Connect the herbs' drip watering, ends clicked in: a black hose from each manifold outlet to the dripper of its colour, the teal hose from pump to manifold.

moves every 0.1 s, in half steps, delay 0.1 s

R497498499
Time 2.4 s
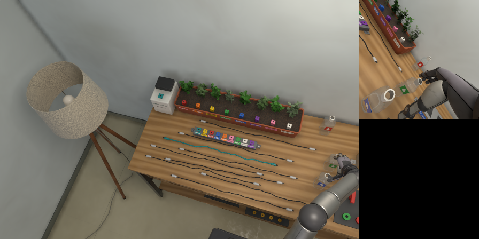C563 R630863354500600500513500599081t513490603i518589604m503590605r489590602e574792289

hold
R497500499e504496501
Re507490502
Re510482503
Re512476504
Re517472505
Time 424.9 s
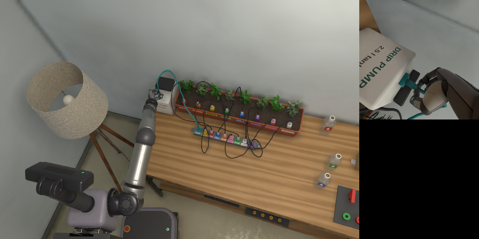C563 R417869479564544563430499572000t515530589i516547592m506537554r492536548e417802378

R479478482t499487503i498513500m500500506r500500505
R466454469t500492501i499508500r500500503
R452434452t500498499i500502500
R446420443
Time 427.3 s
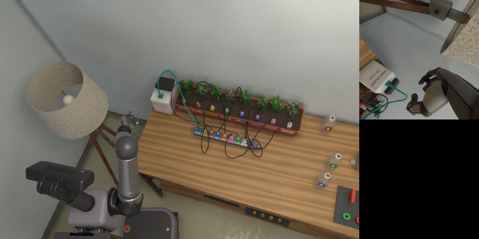C563 R392843427564544563430500572015t514520590i514559591m506537562r492534556e410761352

R498500500
R498500500
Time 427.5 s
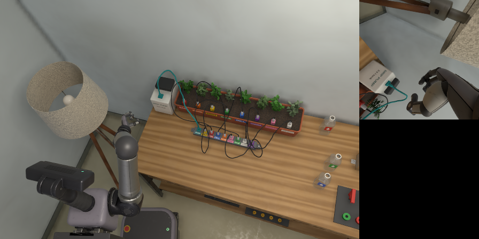C563 R392843427564544563430500572015t514520590i514559591m506537562r492534556e410761352

hold
hold
hold
hold
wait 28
done
